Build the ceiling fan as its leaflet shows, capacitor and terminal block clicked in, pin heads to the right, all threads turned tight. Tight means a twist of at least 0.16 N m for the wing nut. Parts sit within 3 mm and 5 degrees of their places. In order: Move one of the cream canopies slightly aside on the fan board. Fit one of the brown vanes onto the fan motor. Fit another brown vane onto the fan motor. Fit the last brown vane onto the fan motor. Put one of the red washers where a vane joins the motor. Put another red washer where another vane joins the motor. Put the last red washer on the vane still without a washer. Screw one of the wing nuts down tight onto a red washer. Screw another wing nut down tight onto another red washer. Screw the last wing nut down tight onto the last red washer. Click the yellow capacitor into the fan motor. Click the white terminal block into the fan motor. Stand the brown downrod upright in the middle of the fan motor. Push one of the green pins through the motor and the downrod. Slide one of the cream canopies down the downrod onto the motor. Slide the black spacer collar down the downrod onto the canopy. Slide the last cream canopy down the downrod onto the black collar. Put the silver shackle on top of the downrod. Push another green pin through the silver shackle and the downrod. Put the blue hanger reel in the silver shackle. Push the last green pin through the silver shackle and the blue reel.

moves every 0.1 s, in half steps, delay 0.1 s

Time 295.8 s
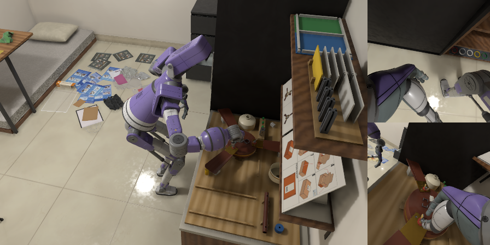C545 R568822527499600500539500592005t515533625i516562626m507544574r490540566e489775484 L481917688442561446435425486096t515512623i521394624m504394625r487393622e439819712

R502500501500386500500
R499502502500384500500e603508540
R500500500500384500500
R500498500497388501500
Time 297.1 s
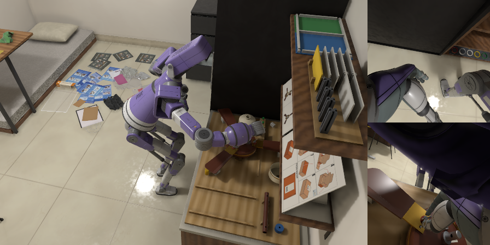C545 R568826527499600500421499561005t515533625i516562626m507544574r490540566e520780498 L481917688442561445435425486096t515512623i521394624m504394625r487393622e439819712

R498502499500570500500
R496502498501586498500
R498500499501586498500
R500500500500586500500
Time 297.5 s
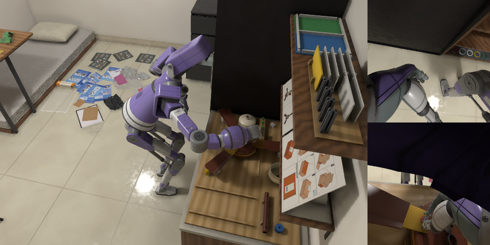C545 R567826527500600500452500588006t514532625i516562626m507544574r490540566e512780493 L481917688442561445435425486096t515512623i521394624m504394625r487393622e439819712

R500500500500582500500t502500500
R500500500501570498500i499499500
R500500500503558499500
R500500500502552501500t503501500
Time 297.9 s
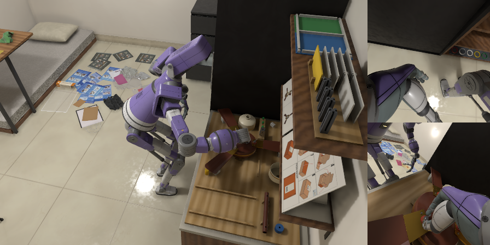C545 R567826527500600499509501600006t514532625i516562626m507544574r490540566e498778486 L481917688442561445435425486096t515512623i521394624m504394625r487393622e439819712

R500500500500550500500
R501500498501550498500i500499499
R501500498501550498500
R501500498500550500500t503502499
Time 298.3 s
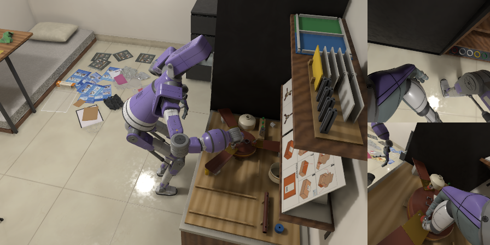C545 R567826527500600500545500589006t514531625i515561626m507544574r490540566e489776484 L481917688442561445435425486096t515512623i521394624m504394625r487393622e439819712

R500500500500550500500
R500500500500550500500
R500500500500550500500t503502500
R501500498500550500500i499499500
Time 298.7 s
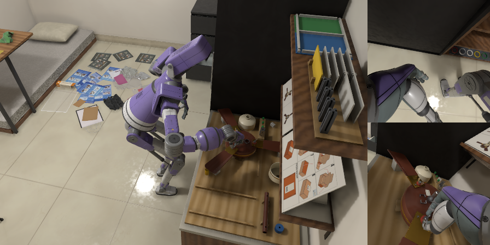C545 R567827527500600500574500567006t514531624i516561625m507544574r490540566e482774483 L481917688442561445435425486096t515512623i521394624m504394625r487393622e439819712

R501500498500550500500t504503500
R501500498500550500500t505503500
R501500498500552500500
R501500498500552500500t505504500
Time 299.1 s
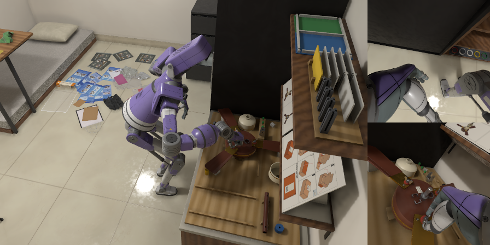C545 R567826527500600500593500535007t513531625i515561625m507544574r490540566e480773483 L481917688442561445435425486096t515512623i521394624m504394625r487393622e439819712

R501500498500552500500t506504499
R501500498500550500500
R499500497500552500500t507505499
R499500497500552500500t508505499
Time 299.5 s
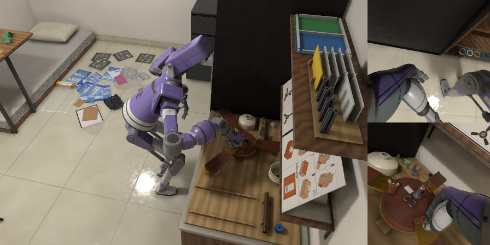C545 R568826527500600500600500499007t513531625i516562625m507544574r490540566e482774483 L481917688442561445435425486096t515512623i521394624m504394625r487393622e439819712

R499500497500550500500i499498500
R500500496500538500500t510506499
R499500497500526500500
R499500497500520500500e517498502 Le498500499
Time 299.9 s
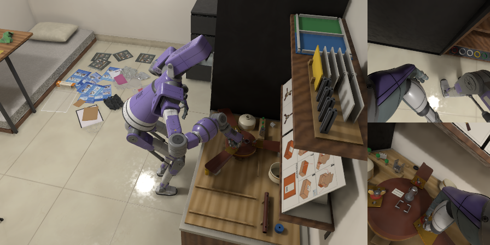C545 R568826527500600500594500467007t512531625i516561626m507544574r490540566e488776484 L481917688442561445435425486096t515512623i521394624m504394625r487393622e439819712

R500500500500498500500t511507498
Rt512507498i498499499
Rt513508498
Rt513508498
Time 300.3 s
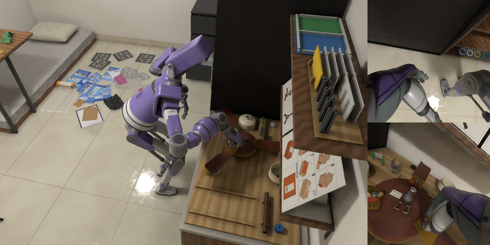C545 R568826527501600500593499464007t512531624i516561626m507544574r490540566e488776484 L481917688442561446435425486096t515512623i521394624m504394625r487393622e439819712

Rt514508498
Rt514506498i498500499
R499500497500492500500t515500499i498507499
R499498497500480500500t515494499i497514499
R501498498500466500500t515492499i497516499
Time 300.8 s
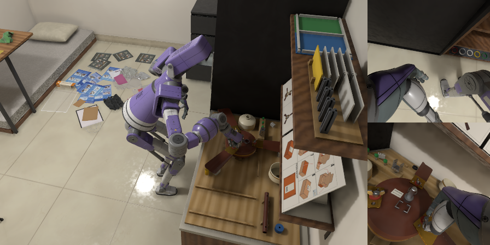C545 R568827527500600500595500470008t514530624i515563624m507544574r490540566e488775484 L481917688442561445435425486096t515512623i521394624m504394625r487393622e439819712

R501498503502452501500t513492499i498513499
R499498502499440502500t505495499i501502500
R497494501500432500500t491497501i501497501
R500484500500434500500t488498501
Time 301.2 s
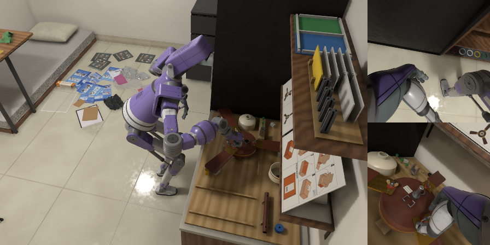C545 R567826527499600500600501508025t528521623i514577624m507544574r490540566e481774483 L481917688442561445435425486096t515512623i521394624m504394625r487393622e439819712

R501476498500440500500t489500501
R501474498504454500500
R502474496510468503500
R505466491521480511500
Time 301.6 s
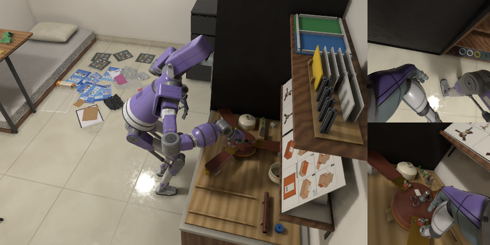C545 R568821527499600502589500545024t515520624i515574625m507544574r490540566e479773483 L481917688442561445435425486096t515512623i521394624m504394625r487393622e439819712

R508456486531488519500
R509454484534492521500
R508456486531492519500
R507460488527492517500
